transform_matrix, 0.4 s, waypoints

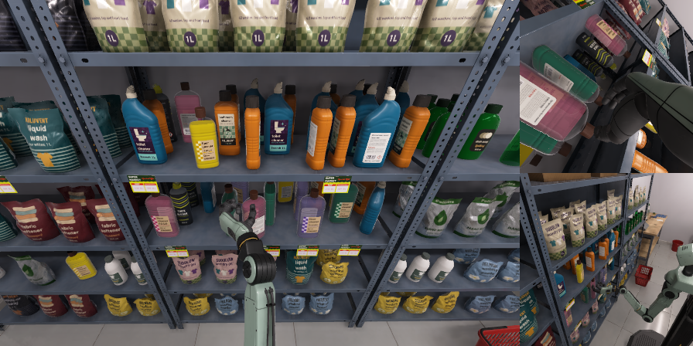R 699 64 1015, 97 -24 4, 24 97 0, 53, tips 19 20 148, 30 92 150, 8 93 150, -14 49 80. Base. Head 0 31. Camera 120 0 1513, 85 0 -52, 0 -100 0
matrix: 0.041 0.245 0.969 0.699 -0.012 0.970 -0.244 0.064 -0.999 -0.001 0.043 1.015; gripper: 0.053; thumb: 0.019 0.020 0.148; index: 0.030 0.092 0.150; middle: 0.008 0.093 0.150; ring: -0.014 0.049 0.080
base: 0.000 0.000 0.000
head: 0.000 0.550

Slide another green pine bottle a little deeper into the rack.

matrix: 0.042 0.237 0.970 0.762 -0.011 0.971 -0.237 0.128 -0.999 -0.001 0.043 1.014; thumb: 0.019 0.021 0.148; middle: 0.008 0.092 0.150
